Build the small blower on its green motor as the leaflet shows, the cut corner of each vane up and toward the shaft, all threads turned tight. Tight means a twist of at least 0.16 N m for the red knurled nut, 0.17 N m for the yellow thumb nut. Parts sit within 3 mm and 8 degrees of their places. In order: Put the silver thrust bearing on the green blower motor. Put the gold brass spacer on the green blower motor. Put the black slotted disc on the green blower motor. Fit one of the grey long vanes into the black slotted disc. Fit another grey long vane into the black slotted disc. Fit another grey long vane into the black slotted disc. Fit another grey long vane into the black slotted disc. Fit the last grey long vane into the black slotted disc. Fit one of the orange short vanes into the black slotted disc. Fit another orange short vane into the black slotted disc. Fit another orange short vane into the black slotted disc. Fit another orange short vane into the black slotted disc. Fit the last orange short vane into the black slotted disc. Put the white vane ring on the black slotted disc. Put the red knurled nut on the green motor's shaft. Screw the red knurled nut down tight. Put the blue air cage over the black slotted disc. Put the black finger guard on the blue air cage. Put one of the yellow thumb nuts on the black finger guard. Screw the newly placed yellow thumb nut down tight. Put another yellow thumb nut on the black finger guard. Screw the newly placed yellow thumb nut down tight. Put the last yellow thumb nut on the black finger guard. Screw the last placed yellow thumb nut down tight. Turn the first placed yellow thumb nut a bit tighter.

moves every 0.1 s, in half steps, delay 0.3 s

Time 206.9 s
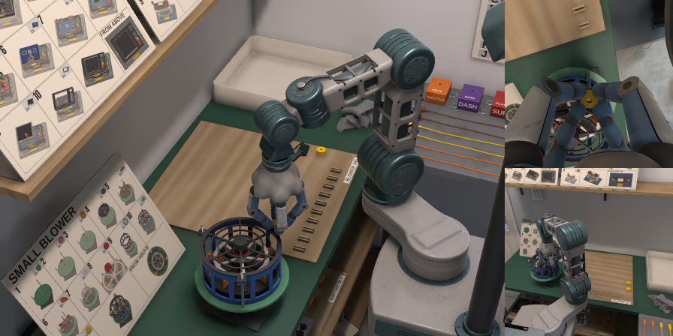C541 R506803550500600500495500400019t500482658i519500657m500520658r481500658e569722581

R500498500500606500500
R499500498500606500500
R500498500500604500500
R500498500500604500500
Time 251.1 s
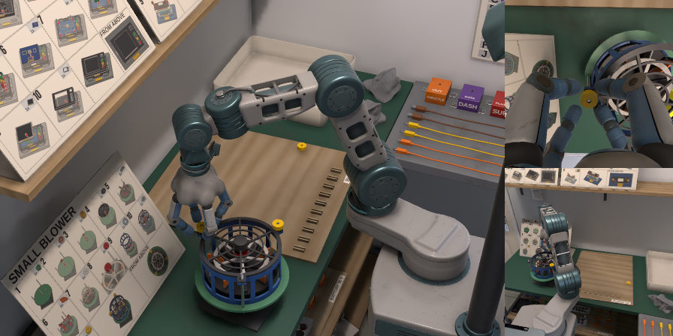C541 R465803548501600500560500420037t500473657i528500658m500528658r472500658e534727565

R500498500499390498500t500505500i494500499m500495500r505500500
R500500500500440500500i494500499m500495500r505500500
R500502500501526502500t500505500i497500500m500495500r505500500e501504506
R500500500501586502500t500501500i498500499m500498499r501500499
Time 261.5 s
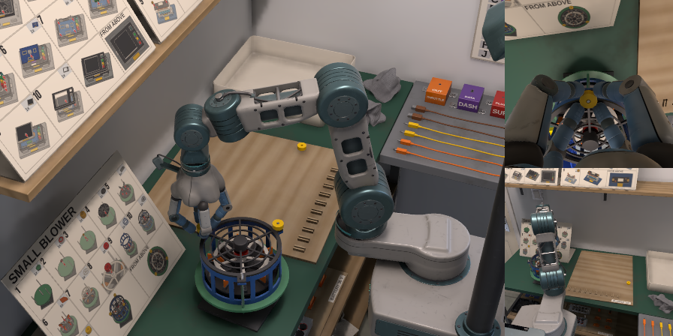C541 R465803548501600501596499527030t500476657i524500657m500524657r475500657e535724552

R500500500500492500500
R500500500500454500500
R500500500499414498500
R500500500499394498500
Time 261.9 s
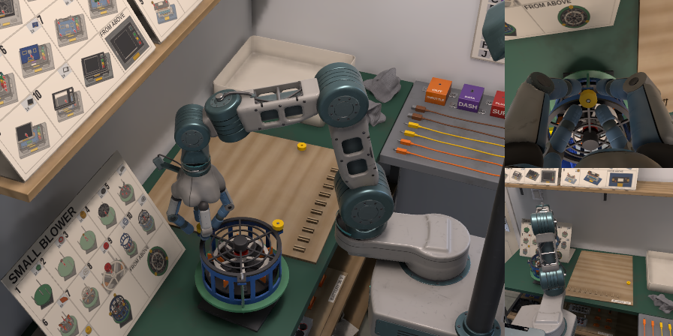C541 R466803548501600501596499528035t500473657i527500657m500527657r473500657e536724552

R500500500499392498500
R500500500498392501500
R500500500498390501500
R501500502499390498500
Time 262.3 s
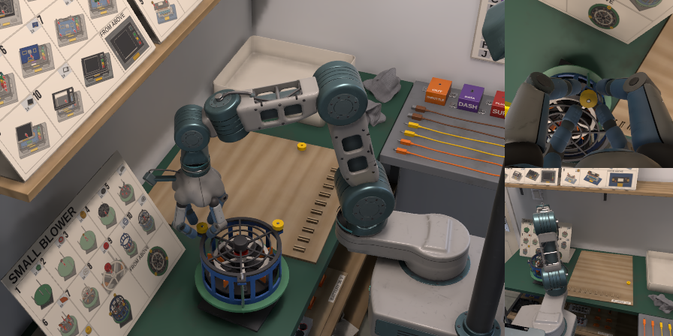C541 R465804548501600501554499584035t500473657i527500657m500527657r473500657e535724555

R500500500499392498500
R500500500499392498500
R500500500497390499500
R500500500497390499500
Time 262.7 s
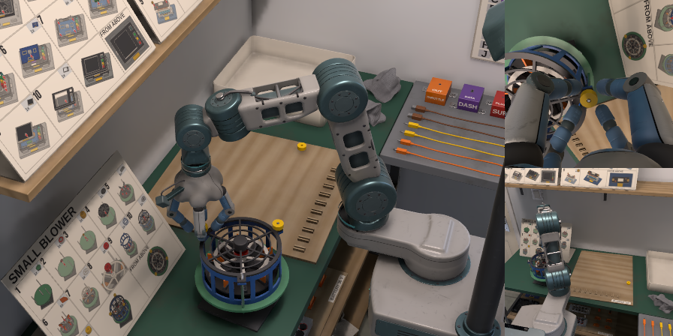C541 R465804548501600501476499597035t500473657i527500657m500527657r473500657e535724558

R500500500500392500500
R500500500500392500500
R500500500499392498500e496506518
R498500501499392498500
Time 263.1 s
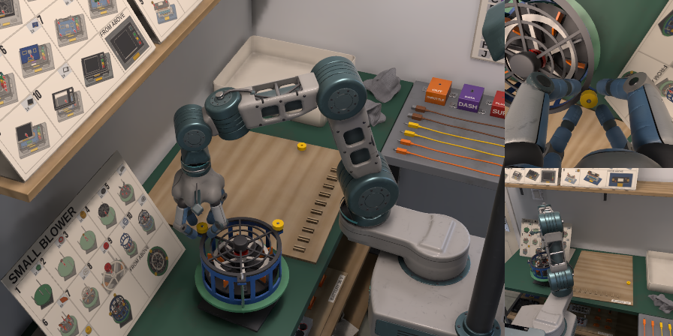C541 R465804548500600501413500549035t500473657i527500657m500527657r473500657e535725560

R499500503499390498500
R502500499499390498500
R502498499497392499500
R501500502497392499500
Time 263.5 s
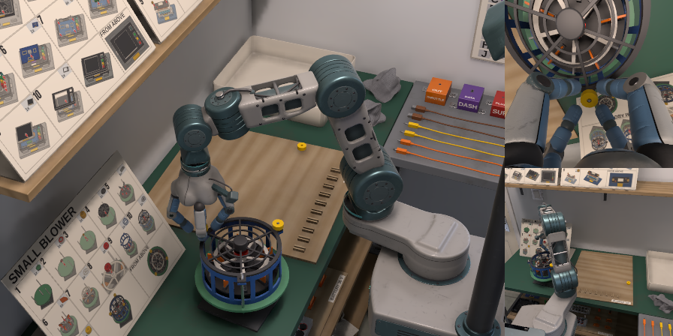C541 R465804548501600501408501461035t500473657i527500657m500527657r473500657e534726563

R500500500500392500500
R499500498500390500500
R500500500500390500500
R501500502500392500500
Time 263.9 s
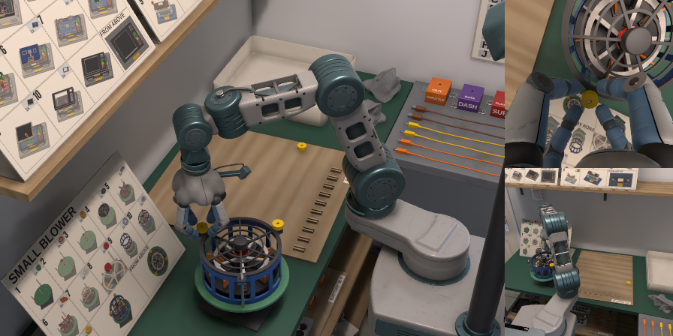C541 R465804548501600500455501411035t500473657i527500657m500527657r473500657e534727564

R500500500499392498500
R499500498499392498500
R500500500498392501500
R500498500498390501500
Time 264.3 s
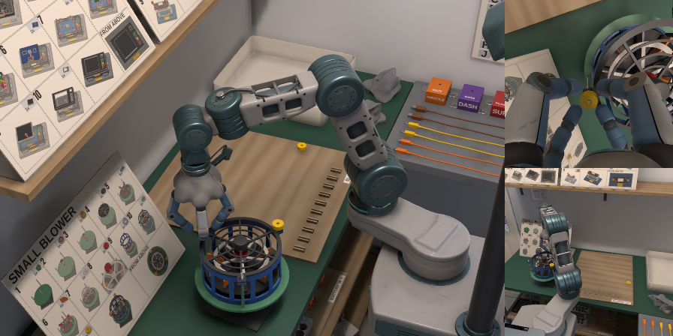C541 R466804548501600501534500406035t500473657i527500657m500527657r473500657e534727565

R501498502500390500500t500504500i495500500m500496500r503500500
R500500500499392498500
R500502500499400498500t500504500i495500500m500496500r503500500
R500500500500436500500t500504500i495500500m500496500r503500500
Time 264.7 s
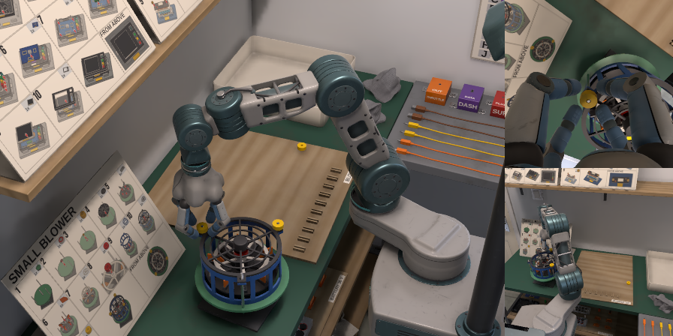C541 R465803548501600501595499470032t500475657i525500657m500525657r474500657e534728566

R500498500500476500500t500504500i495500500m500496500r503500500
Rt500504500i495500500m500496500r503500500
R500500500t500499500i500500499m500495500r503500501
R500500500500508500500t500499500i501500500m500501500r504500501
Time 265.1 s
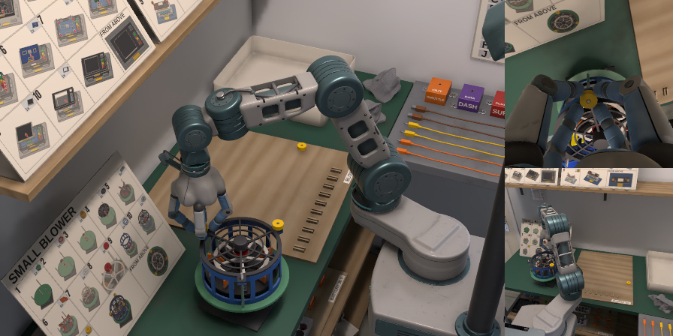C541 R465803548501600501600499508023t500479657i520500658m500521657r477500657e534728566

R500500500501544502500t500503499i494500498m500496498r503500499
R500500500501582502500t500510496i485500493m500487493r511500494
R500500500501602502500t500513494i479500490m500481490r517500490
R500500500500604500500t500514493i478500488m500479489r519500489e499502503
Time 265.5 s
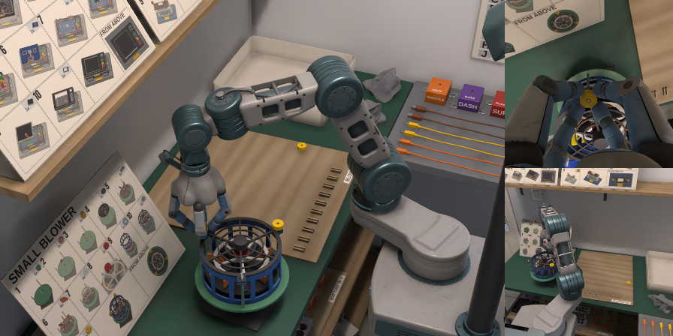C541 R465803548501600501600499495023t500479657i520500658m500521658r479500658e534728566

R500500500500606500500t500514493i477500487m500478488r521500488
R500500500501606502500t500515492i476500486m500477487r521500488
R500498500501606502500i477500487
R498498501500604500500
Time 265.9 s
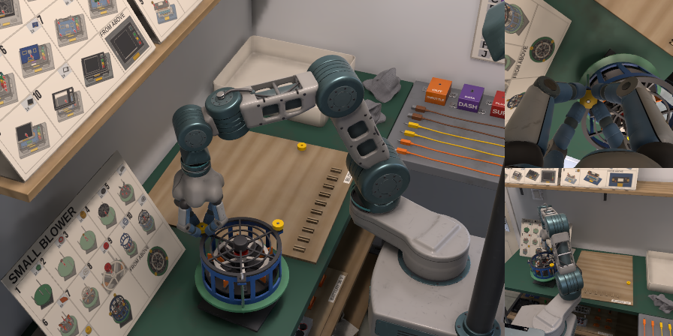C541 R466804548501600500561500421019t500481657i518500657m500519657r480500657e534728566

R498498501500604500500
R498498501502606499500
R498498501501606502500
R498498501501604502500
